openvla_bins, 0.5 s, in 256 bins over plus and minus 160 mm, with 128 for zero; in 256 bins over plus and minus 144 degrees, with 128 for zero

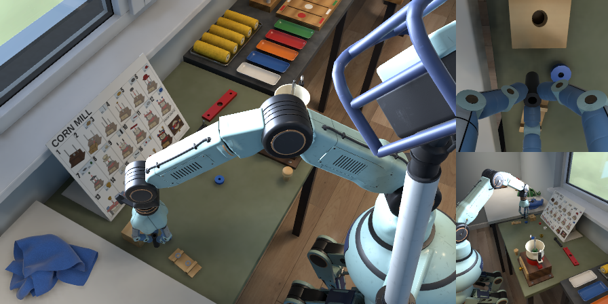R -196 224 1245, -1 62 78, 86 -39 32, 12, tips 0 -14 146, 13 7 146, -12 7 145. Base. Camera 1190, 0 -62 -78

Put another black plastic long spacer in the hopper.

194 46 130 128 128 128 0 128 130 127 126 126 126 130 126 126 128 128 128
